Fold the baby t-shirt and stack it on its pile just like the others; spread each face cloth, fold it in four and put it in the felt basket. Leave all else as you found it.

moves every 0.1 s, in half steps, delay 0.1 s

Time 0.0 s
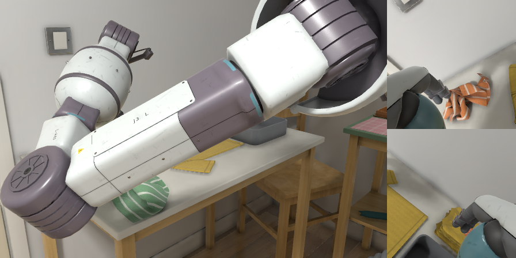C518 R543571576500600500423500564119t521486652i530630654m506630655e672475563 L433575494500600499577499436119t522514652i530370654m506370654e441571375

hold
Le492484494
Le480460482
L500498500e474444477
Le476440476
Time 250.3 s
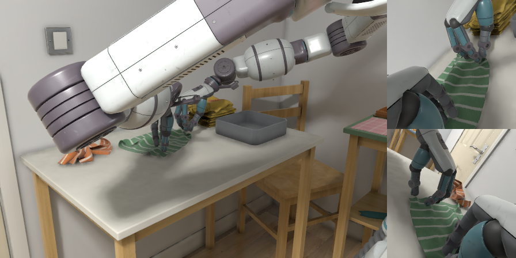C518 R493602560480598492409479464000t521548653i530565655m505565655e633521568 L472605522498600506530507405028t521466653i530418654m506418654e452538383

R500500492t501509497i499493497m501496498 L500504506496500498500t500504501i500496501m500496501
Rt503523491i499483493m501492496 L500504504496498500500
R500500496t504531486i499478490m501490495 L498502502t500505500i500496500m500496500
Rt503522490i499484493m501494497 L500502500498500500500
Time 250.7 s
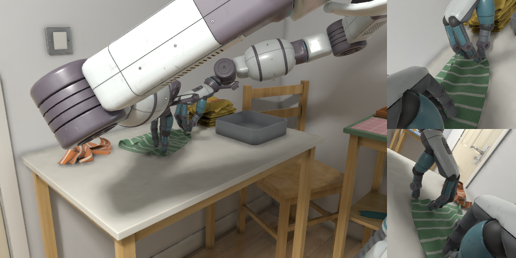C518 R492602559480598492409479464000t521552652i531564654m506561653e633521568 L472606523499600504530504405036t521470653i530414655m506414655e452538385

Rt502514494i499489496m500497499
Rt502506497i500494498m499500500
Rt500498500i499499500m499502501
Rt500497500i500501500m500503501
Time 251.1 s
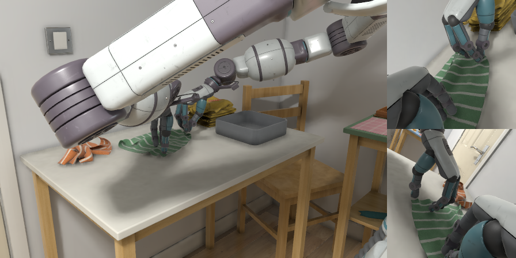C518 R492602559480598492409479464000t521552652i531564655m506561653e633521568 L472606523499600503530503405041t521473653i530412654m506412654e452537386

Rm500502501
hold
Rt501503499i500498499m500499500
Rt503518493i499488495m501494497
Rt504530486i498480490m501490494
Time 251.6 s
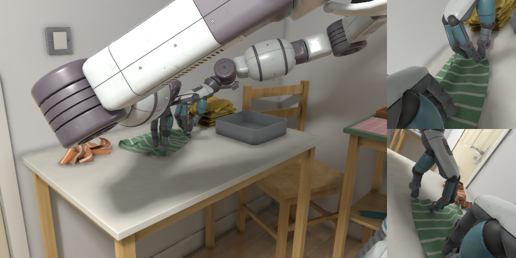C518 R492602559480598492409479464000t520550652i531564654m506563654e633521568 L472606523499600503530503405041t521473653i530412654m506412654e452537385

Rt504527487i498482491m501491495
R502502500t503519492i500487494m500495497
Rt504511495i505491497m500497499
Rt503504498i505496499m499500500
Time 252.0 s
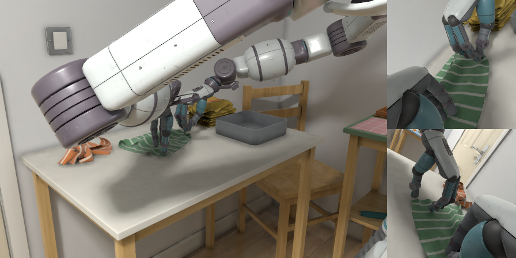C518 R493602559480598492409479464000t519553650i529563654m505562653e633521568 L472606523499600503530503405041t521473653i530412654m506412654e452537385

Rt501496500i500502501m500502501
Rt500494501i499503501m500503501
hold
Rt501500500i500499500m501500500 L498504502
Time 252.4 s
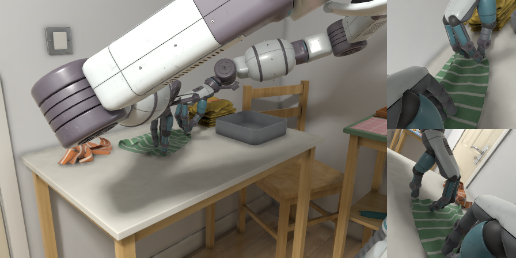C518 R493602559480598492409479464000t520549650i531565655m505564654e633521568 L472606523499600503530503405041t521473653i530412654m506412654e452537385

Rt502517494i499489495m501494497 L498510504
Rt500493502i500502501m500501501 L498516504
Rt500493502m500502501 L498516504
Rt500494502 L496516504
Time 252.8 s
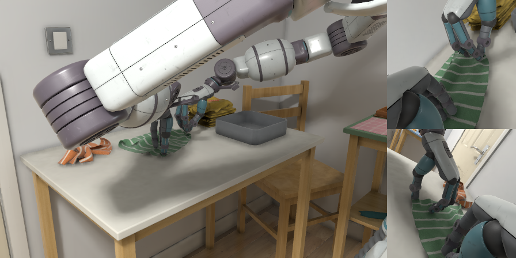C518 R493602559480598492409479464000t520549651i531565655m506563654e633521568 L471609524499600503530503405041t521473653i530412654m506412654e453539386

Ri499500500 L498514504
Rt501500501 L498514502
Rt501501501 L500512500t500498500
L498508500
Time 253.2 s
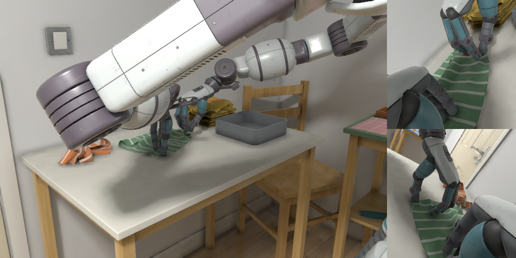C518 R493602559480598492409479464000t520545652i531566655m506565655e633521568 L471609525499600502530503405042t521474653i530412654m506412654e453539387

Rt500503501i500499500 Lt501499501i500499500
Rt500504500 L498506500t501496500i500501500m500501500
Rt500504500 L500506500t501492499i500504499m500502499
Rt502510497i499492497m500496498 Lt501491498i500505499m500503499
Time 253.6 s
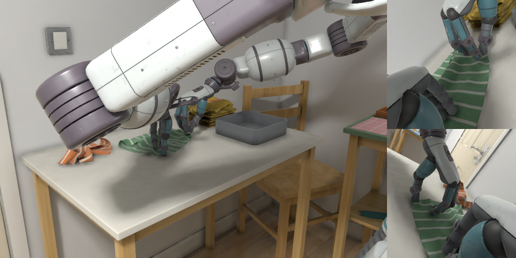C518 R493602559480598492409479464000t521548653i530566655m506565655e633521568 L471609524499600502530502405041t521474653i530412654m506412654e453539387

Rt503523491i498483493m501492496 Lt501493499m500502500
Rt504531485i498478489m501489494 Lt500498500i500501500
Rt503522490i499484492m501494497 Lt500501501i500499501
Rt503514494i500489495m500497499 L500504500
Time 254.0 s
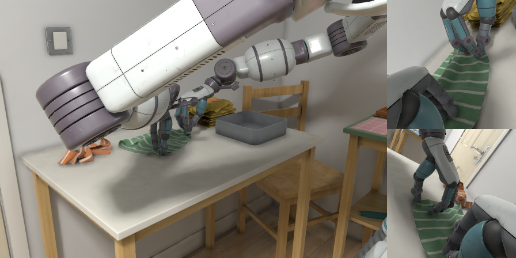C518 R493602559480598492409479464000t520553652i530563654m506561653e633521568 L471609525499600503530503405032t522467652i530416654m506414654e453539387

Rt502505497i500495498m499500500 L500504498502500500500t500500501i500501500m500501500
Rt501498500i501499500m499502501 L502506496t500499500i500502500m500502500
Rt500497500i501501500 L502508494502500500500t500496499i500504499m500503499
Rm500502501 L502508494t500495499i500504499
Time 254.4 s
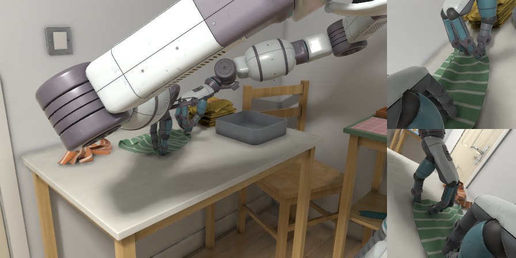C518 R493602559480598492409479464000t520550652i531564655m505562654e633521568 L471609524499600503530504405028t522465652i530417654m506416654e453539386

L502506494502500500500t501491498i500507498m500504499
Rt501510497i499493498m501497499 L502506496t501489498i500508499m500504500
Rt503523490i499484493m501492496 L502506496502500502500t502482495i499512497m500507498
Rt505531485i498479489m501490494 L502506494t501484495i499510497m500507498
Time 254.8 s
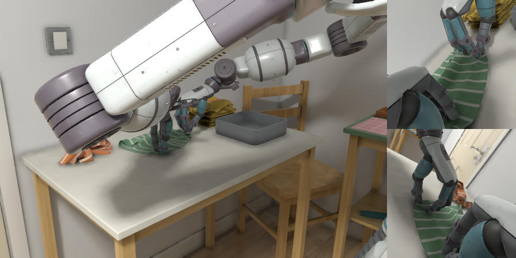C518 R493602559480598492409479464000t520552651i532563654m506562654e633521568 L471610523499600504530505405009t523453649i530426652m506421653e454540385

Rt503522490i498485493m500493496 L502504494502500500500t501489497i500508498m500506499
Rt502514494i498491496m500496498 L500502496502500500500t500497500i500503500
Rt502506497i500495498m500499499 L500504496502500500500t500499501
Rt501499500i498501501m500501501 L502506494502500500500t500501501i500502500m500502501
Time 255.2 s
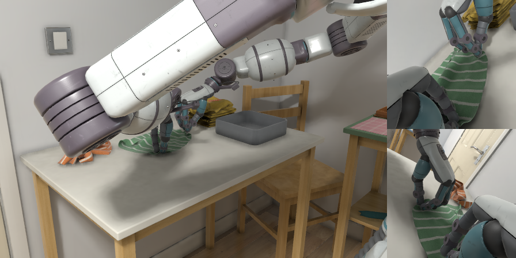C518 R493602559480598492409479464000t520554650i533562653m505562653e633521568 L472610522498600506530506405000t523446648i529431651m506427652e454540383

Rt500494501i499504501m500503501 L502506494t500503502i500501501m500501501
Ri500503501 L502508494m500501501
L502508494500500502500m500501500
Rt501501500i499498500m500499500 L504510492t500501501i500503500m500502500
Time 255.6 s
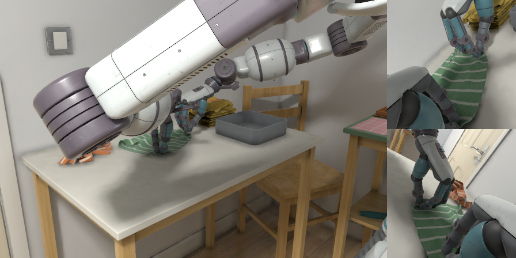C518 R493602559480598492409479464000t520549651i532566655m505564654e633521568 L472610522498600507530508405000t522447649i530430653m506428653e454541382

Rt503517494i498488495m501494497 L504510492500500500500t500499500i500504499m500502500
Rt505530488i498479490m501490495 L502510492t500498500i500505499m500502500
Rt505530486i498479489m501490494 L502510492500500500500t501492497i500508497m500504499
Rt504521491i502484493m501493497 L502508494t501491497i500509497m500504499
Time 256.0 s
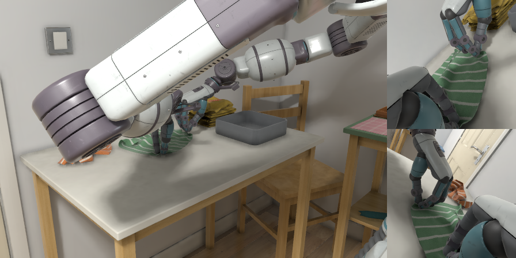C518 R493602559480598492409479464000t517554650i525564654m505562653e633521568 L472610520497600508530509405000t522445649i530432653m506431653e454541380

Rt505514494i505488495m501496498 L502508494500500500500t502486494i500513495m500506498
Rt503506497i502493497m501498499 L502508494502500500500t503484493i499514494m500505498
Rt500497500i497503501m500501500 L502508492t504478489i499519492m500507497
Rt500492502i499505502m499502501 L502506492t504477489i499520491
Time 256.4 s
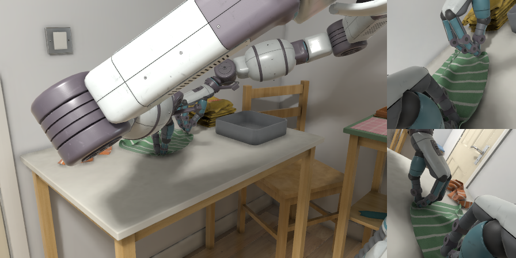C518 R493602559480598492409479464000t519554649i532562653m505563654e633521568 L473610519497599510530510405000t521443648i530432653m506436651e455542378

hold
Rt500494502 L500508498t505478489i498520491m501504498
Rt501501500i499499500m500499500 Lt504478489i496520491m501504498
Rt503517494i498489495m501494497
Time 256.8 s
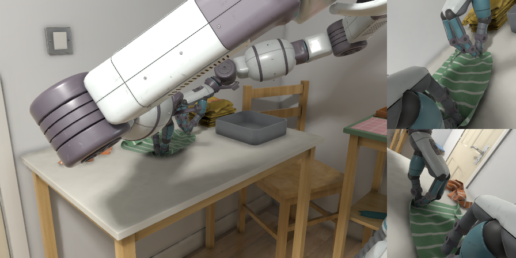C518 R493602559480598492409479464000t519548651i532565655m504564655e633521568 L473610519497599510530510405000t522440648i535436652m506438650e455542378

Rt505530487i498479490m502490494 Li494517492m500505498
Rt505530486i498480489m502490494 Li492512494
Rt505521491i502484493m501494497 Lt504483491i494511495m500507498
Rt505513494i505489496m500496498 Li497514493
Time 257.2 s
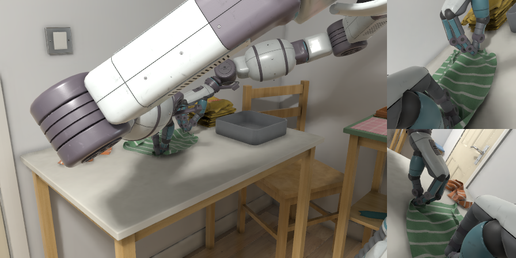C518 R493602559480598492409479464000t518555649i528564654m505562653e633521568 L473610519497600510530510405000t518436646i530439651m505436651e455542378

Rt503505497i503494498m500498499 Lm502508497
Rt500496500i497503501m500501500 Lt506483491i497515493
Rt500491502i499506502m500503501 Li496514493
Ri500505502 Lm501508497
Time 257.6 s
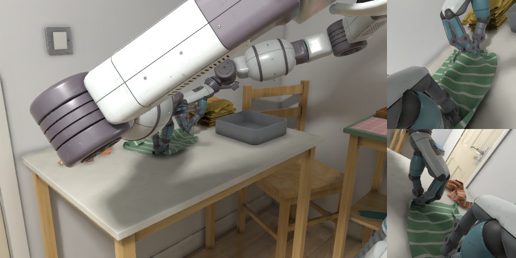C518 R493602559480598492409479464000t519554648i532563654m505564654e633521568 L473610519497600510530510405000t519436646i530440651m505436652e455542378

Lt507482491i499515492
Rt502508498i499494498m500497499
Rt502513496i498490496m501495498
Rt502507499i499496498m501499499 Li500516492
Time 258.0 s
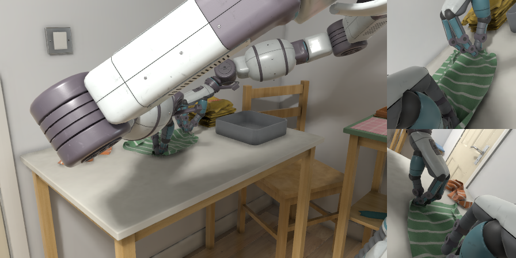C518 R493602559480598492409479464000t520553649i532563654m505563654e633521568 L473610519497600510530510405000t517436647i528440651m504435652e455542378

R500502500500502498500t501494503i500506501m500506501
R500502500502504496500t500488503i500511501m499510501 L500508500500500500500
R502502502502504496500i500509501m500508501 L500508500m502510496
R502502504502506496500t500491502i499508501m501507501 Li497514493
